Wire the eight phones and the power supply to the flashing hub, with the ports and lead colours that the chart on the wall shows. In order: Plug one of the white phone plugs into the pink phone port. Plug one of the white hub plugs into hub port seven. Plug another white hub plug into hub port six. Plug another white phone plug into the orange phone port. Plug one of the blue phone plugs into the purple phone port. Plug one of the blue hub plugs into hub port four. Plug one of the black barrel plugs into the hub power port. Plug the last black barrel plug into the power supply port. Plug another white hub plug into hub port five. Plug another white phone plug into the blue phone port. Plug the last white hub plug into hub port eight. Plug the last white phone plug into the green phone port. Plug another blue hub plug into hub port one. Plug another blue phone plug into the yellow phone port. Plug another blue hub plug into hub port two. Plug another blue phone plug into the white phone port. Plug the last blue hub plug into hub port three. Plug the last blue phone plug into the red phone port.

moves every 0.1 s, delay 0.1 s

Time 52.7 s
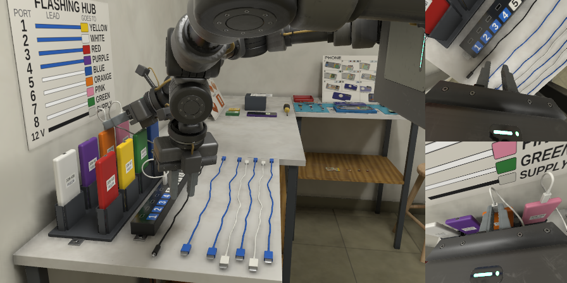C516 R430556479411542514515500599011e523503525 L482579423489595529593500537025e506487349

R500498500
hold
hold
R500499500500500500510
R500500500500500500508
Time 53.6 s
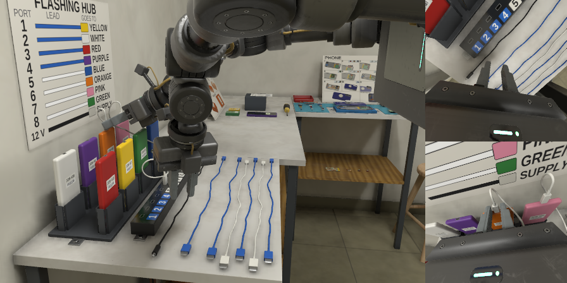C516 R430556479411543514515500599019e523502525 L482579423489595529593500537025e506487349

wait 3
R504498500
R508495499
R516492499500499500500 L501500499499501500500
R521490500501498499500 L501501497496503500500
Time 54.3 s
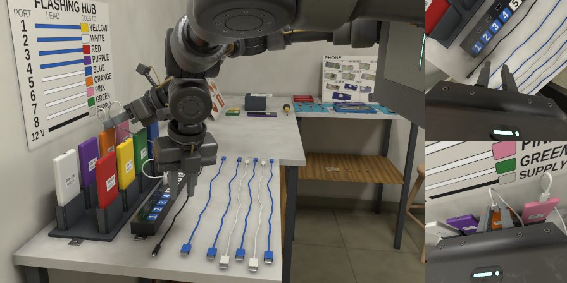C516 R432555479411543514515500599019e523502526 L482579423489595529593500537025e506487349

R528492503501495497500 L502503494493505500500
R532496507501492495500 L502505492490507499500
R534502514501488493500 L503507489487509498500
R534507519502484491500 L503507488485510498500
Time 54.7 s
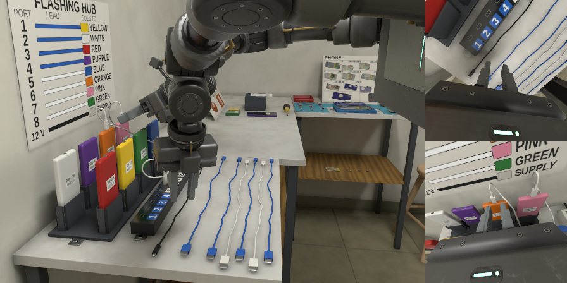C516 R442552479412546509509499600019e526501534 L483580421491597522595502532025e506485352

R535511522503482490500 L504507487484511499500
R536512523503481489500 L503506487483511499497
R537513522502481489500 L503507486483511498500
R536512523502481489500 L503506486483511498500
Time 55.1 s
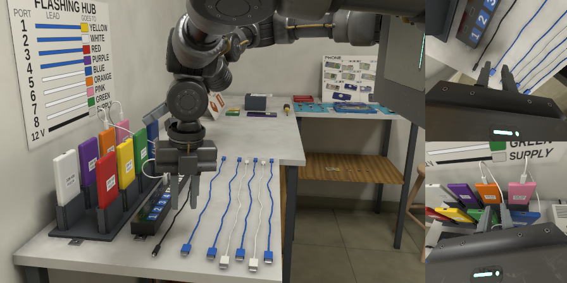C516 R455556487418556492487495599019e535497551 L484583416495600503598505517022e505483363

R537513523502481489500 L503507486483511498500
R537512523502480489500e533492534 L503506487484511499500
R537512523502481489500 L502506486484511499500
R535512523503481489500 L502505486484511499500
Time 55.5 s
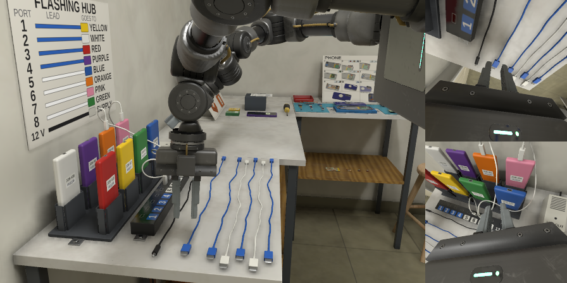C516 R469560496431568475462496593019e548495566 L485585411496598482600504502022e505482376

R532513522505483489500 L501504488485510498500
R528513521508484489500 L501504490487508499500
R523514520511486489500 L501503492490506499500
R519514518513487489500 L501502494494504499500
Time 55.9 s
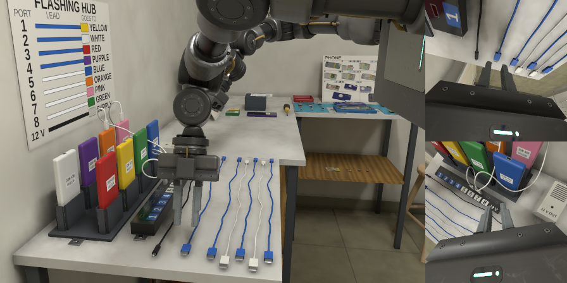C516 R481565504448578466442497581019e557493573 L485587406494593464599501488022e507484387

R515513517514488490500 L501501497497502499500
R515514517516488490500 L500501498499501500500
R514514518516488490500 L500500500
R514514517516489490500
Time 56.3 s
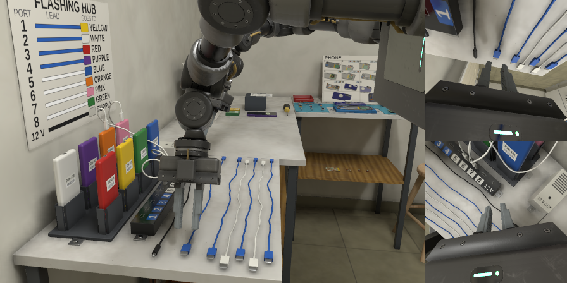C516 R488570511464590474428492569019e554489571 L486588404494591459599500484022e508485391

R513513518516489490500
R514513518516489490500
R513512518516489491500e482489481
R513512518516489491500
